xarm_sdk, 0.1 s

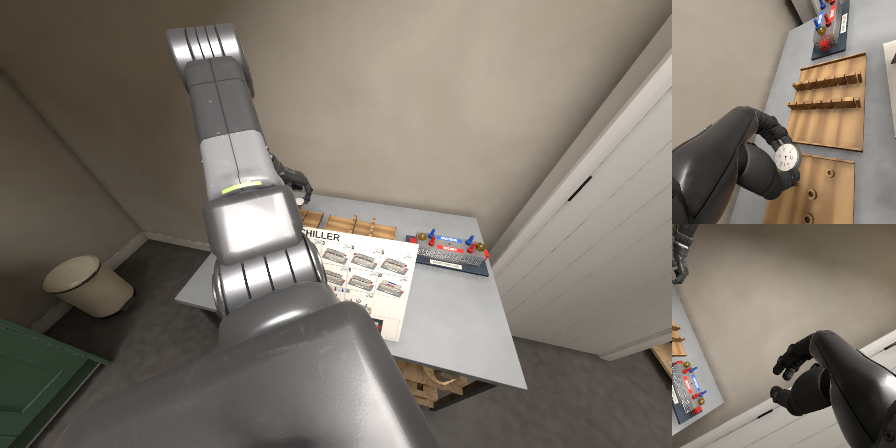R 479 -30 582, 39 55 -74, -9 82 56, 14, tips 15 32 124, 24 61 126, 6 61 125, -10 40 66, -21 39 60. L 141 698 207, 0 0 -100, -100 0 0, 31, tips 15 -24 124, 23 -70 125, 4 -69 125, -10 -42 56, -22 -41 51. Base. Head 67 44. Camera 24 78 701, 27 66 -70, 92 -39 0
right.set_servo_cartesian([479.2, -29.6, 582.4, 143.1, 21.5, 170.9])
right.set_gripper_position(122)
right.move_thumb(15.3, 32.4, 124.4)
right.move_index(24.2, 60.9, 125.8)
right.move_middle(6.2, 61.5, 125.0)
right.move_ring(-9.9, 40.5, 65.9)
right.move_little(-21.0, 38.8, 59.8)
left.set_servo_cartesian([141.5, 697.7, 206.7, -179.9, 0.0, -90.0])
left.set_gripper_position(272)
left.move_thumb(15.2, -23.7, 123.9)
left.move_index(22.9, -69.8, 125.2)
left.move_middle(4.2, -69.1, 124.8)
left.move_ring(-9.9, -41.9, 56.4)
left.move_little(-21.7, -40.9, 51.4)
base.move(0.0, 0.0, 0.0)
head.move(67.1, 44.4)

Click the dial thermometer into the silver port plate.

right.set_servo_cartesian([479.3, -29.1, 582.5, 143.1, 21.4, 170.9])
right.move_thumb(15.3, 32.5, 124.4)
right.move_ring(-10.0, 40.7, 66.1)
right.move_little(-20.7, 38.8, 59.8)
left.set_servo_cartesian([141.9, 699.6, 272.4, -179.5, -0.2, -89.5])
left.set_gripper_position(144)
left.move_thumb(20.1, -67.4, 103.7)
left.move_index(20.6, -45.6, 117.1)
left.move_middle(4.9, -47.6, 115.7)
left.move_ring(-10.7, -42.6, 55.7)
left.move_little(-21.6, -41.6, 50.8)
